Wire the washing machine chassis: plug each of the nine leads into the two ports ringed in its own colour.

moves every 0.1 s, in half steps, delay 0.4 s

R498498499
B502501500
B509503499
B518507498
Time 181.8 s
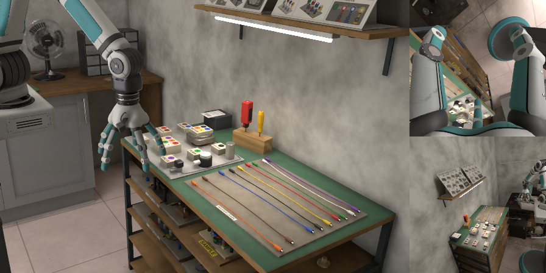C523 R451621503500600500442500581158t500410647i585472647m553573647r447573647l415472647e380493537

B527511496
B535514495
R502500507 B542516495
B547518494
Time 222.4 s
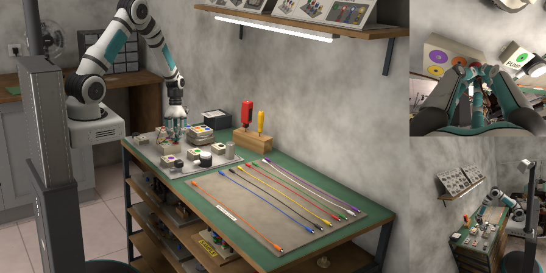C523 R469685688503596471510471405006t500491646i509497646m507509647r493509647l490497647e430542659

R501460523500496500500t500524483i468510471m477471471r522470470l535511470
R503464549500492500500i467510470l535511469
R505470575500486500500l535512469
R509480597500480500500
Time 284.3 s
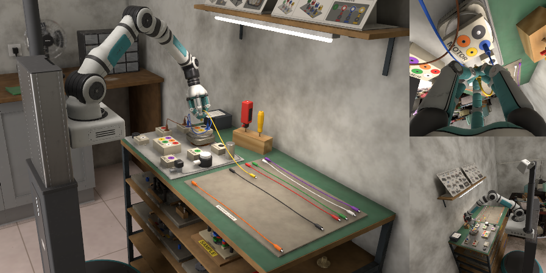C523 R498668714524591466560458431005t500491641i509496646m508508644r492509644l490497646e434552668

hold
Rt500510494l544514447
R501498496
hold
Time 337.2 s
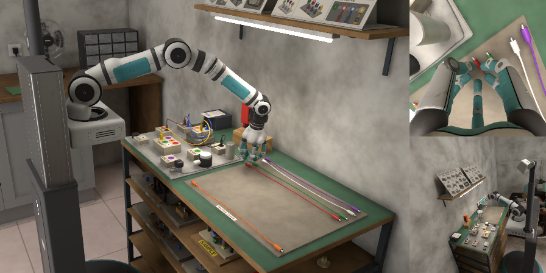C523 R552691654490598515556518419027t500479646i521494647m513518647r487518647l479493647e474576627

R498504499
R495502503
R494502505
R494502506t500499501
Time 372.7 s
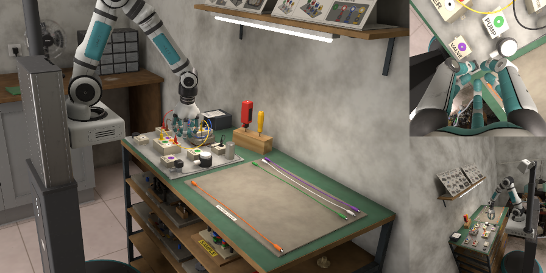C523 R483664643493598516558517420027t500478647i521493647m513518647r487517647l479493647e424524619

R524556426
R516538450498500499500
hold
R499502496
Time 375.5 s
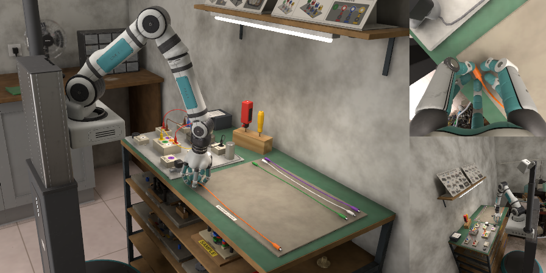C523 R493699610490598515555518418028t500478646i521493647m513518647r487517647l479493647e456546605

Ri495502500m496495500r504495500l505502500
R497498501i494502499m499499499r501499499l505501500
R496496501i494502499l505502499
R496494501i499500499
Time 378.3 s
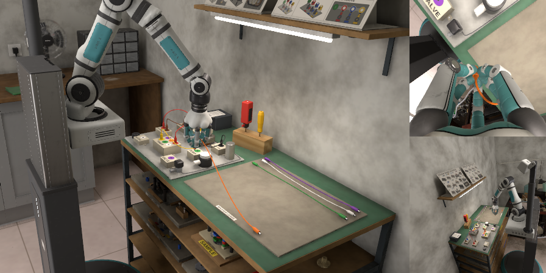C523 R495659618496599509558510419003t500484643i509497645m504505643r497506644l490500645e428525611

R540498624492494487500
R540498624490494486500
R541498622489494488500
R538498623489494488500
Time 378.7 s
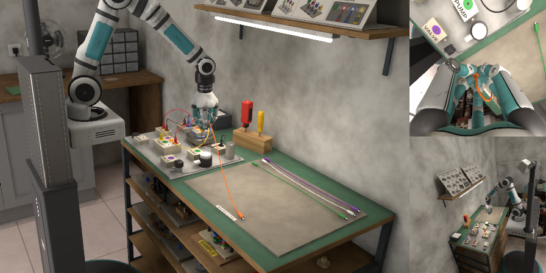C523 R503651642503600502561500421003t500484643i509496646m505504643r497506644l490500645e424524619

R534500624490494486500t500527479i459515455
R528500624490494486500
R509498624491496489500
R486498624491496489500
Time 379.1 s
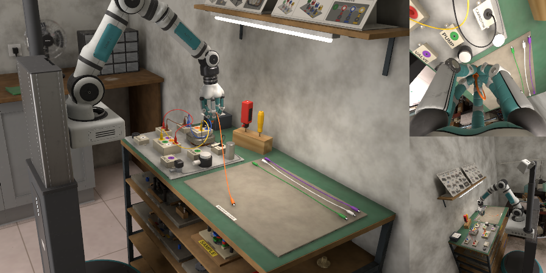C523 R512650669512599494564488424003t500484643i509496646m505504643r497506644l490500645e431529631

R453498613489494488500
R423500597491494489500t500525481i462518457m475472461l542504457
R405512581492496491500m474475463r518467460l541502459
R403530566492496491500t500491504i506506502m499509505r493501504l499492503
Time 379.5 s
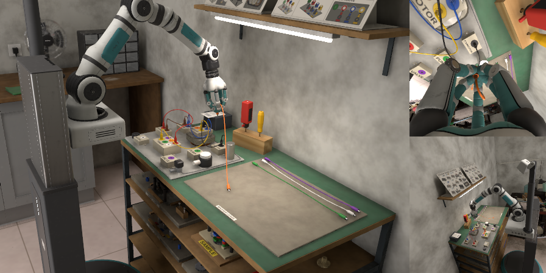C523 R517651696520597486565476428003t500485643i509495646m506504643r497506644l489500645e436537646

R430564541492496493500m497506505r495499504l503493503
R462590519495496496500r496498505
R488588505497498497500m494501503r500494502l508498501
R496566499m494496502r504491500l510501500
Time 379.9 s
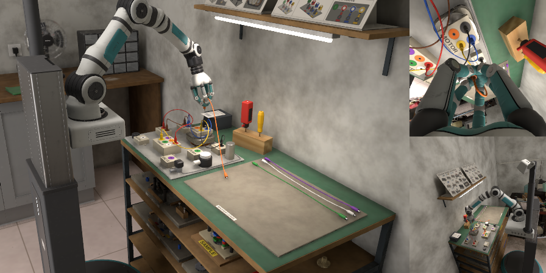C523 R503652714528594480565467432003t500485642i505491644m507499642r502506643l491505644e430541658

R499534496m493494499r505491497l511502498
Rt500501500
Rt500508497i490505494m489488491r510485491l517505491
Rt500522488i472511479m477472474r522468473l536512473
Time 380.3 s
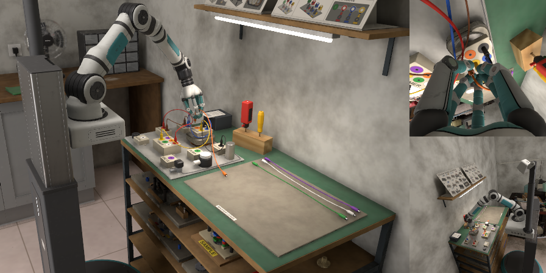C523 R493670721532592476565460435014t500475647i511494647m507507649r495509651l489498650e429548667

Rt500533478i461515460m469461452r530456450l549516451
Rt500535475i461517456m468460446r532453443l552516444
Rt500528481i467517466m471466458r527457454l547514455
R501498496t500521486i477516476m468473465r516461464l538509465
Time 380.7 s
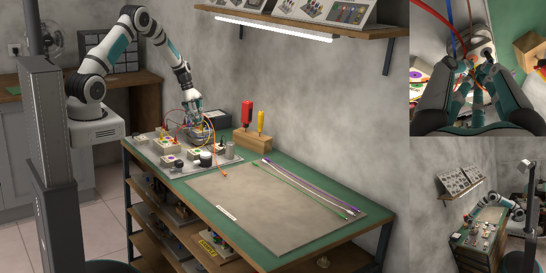C523 R493672720532592476565460435011t500476647i509494646m506504650r496508651l493498651e430550669

Ri496512494r503466473l530497472
Rt500490507i526503521m491520509r477499510l490488509
Rt500493507i523504522m490519508r478498509l491488508
Rt500495507i521505521
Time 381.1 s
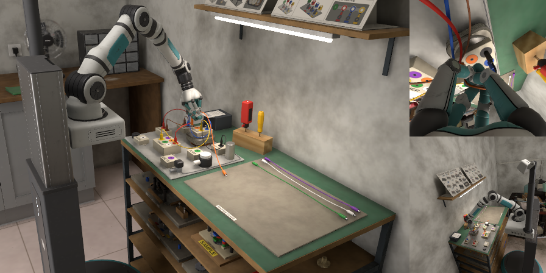C523 R493673720532592477565460435020t500489640i482495626m510481639r522501638l509512639e430550669

Rt500503504i514508513m488512503r488496503
Rt500510500i510508507
Rt500513499
Rt500514498r493494500l505492499
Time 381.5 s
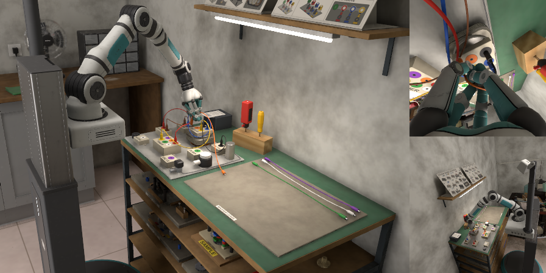C523 R494673720532592477565460435011t500484645i489492638m511490646r510505646l495508648e430550669

Rt500519492i500508498m485495493r502481492l520495491
Rt500531479i480514482m472477475r514464473l541499473
Rt500542464i466517459m464465450r523451448l556500448
Rt500542462i465517455m461466446r521452445l555498445
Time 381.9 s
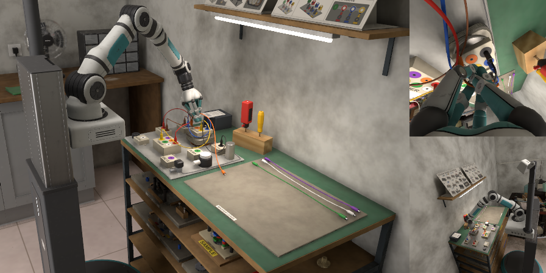C523 R494673720532592477565460435006t500487650i490496643m509496648r505509649l492508649e430550669

Rt500534469i474516463m462478455r514462454l546494452
Rt500526476i485514477m467489468r507471466l538490462
Rt500523479i488513480m468490470r506472469l535488466
Rt500521480i488513481
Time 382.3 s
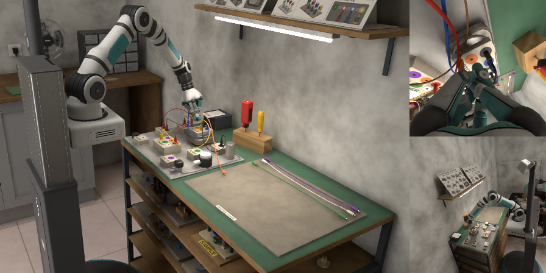C523 R494673720532592477565460435013t500501643i477499633m508477637r517495639l506516640e430550669

hold
hold
Rt500522479
hold
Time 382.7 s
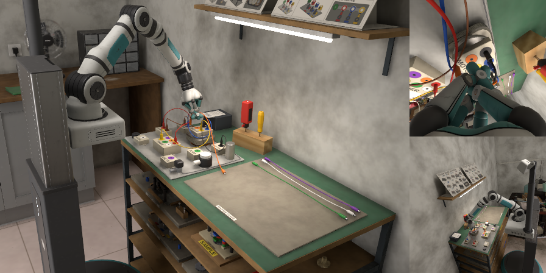C523 R494673720532592477565460435023t500508639i472500628m506473633r521492634l511518636e430550669

hold
hold
hold
hold
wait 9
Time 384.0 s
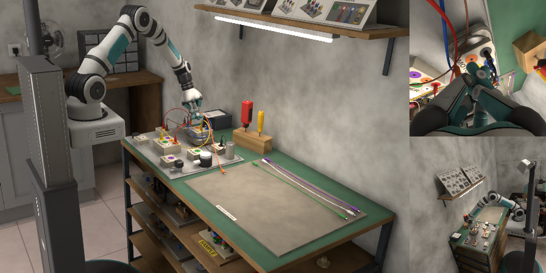C523 R494673720532592477565460435023t500508640i472500628m506473633r521492635l511518636e430550669

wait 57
R501472492
R504456489
R503468490
hold
hold
hold
hold
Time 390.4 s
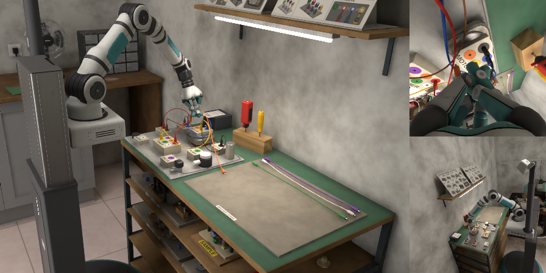C523 R494668719532592477565460435023t500508640i472500628m506473633r521492635l511518636e429547667

hold
hold
hold
hold
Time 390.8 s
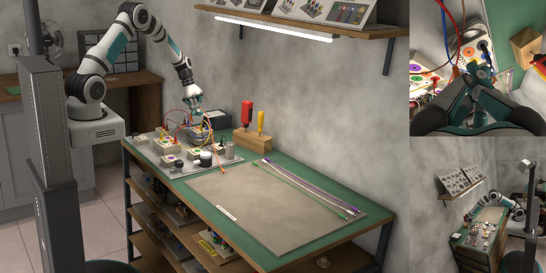C523 R494667719532592477565461435023t500508640i472500628m506473633r521492635l511518636e429547667

hold
hold
hold
hold
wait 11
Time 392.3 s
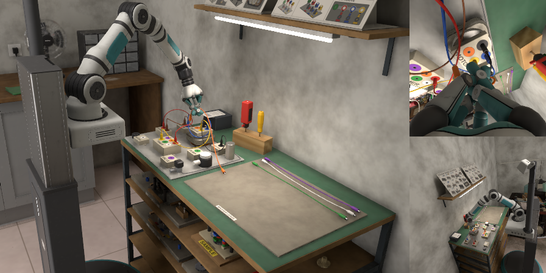C523 R494667719532592477565460435023t500508640i472500628m506473633r521492635l511518636e429547666

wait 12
R504474487
R509448471
R518428451499496502500
R525424435499492504500
R531424424501488504500
R532426418504482508500
R532430414505478510500
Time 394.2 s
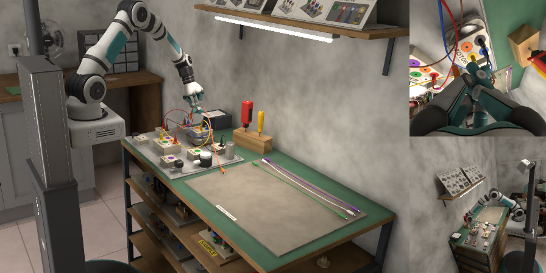C523 R495662717532592477565460435023t500508640i472500628m506473633r521492635l511518636e428544663

R532434412505476512500
R531440409506474513500
R532446405509470511500
R534456400510468509500
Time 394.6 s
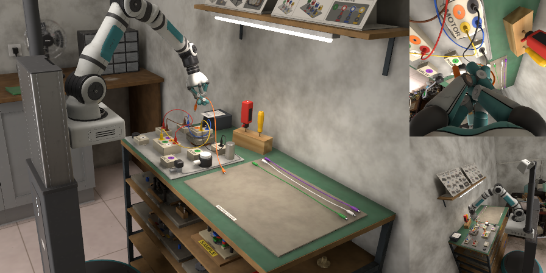C523 R501647702531593481572464441023t500508640i472500628m506473633r521492635l511518636e425533649

R535466396508468509500
R536476394504466508500
R536482394502464507500
R536488394499464504500
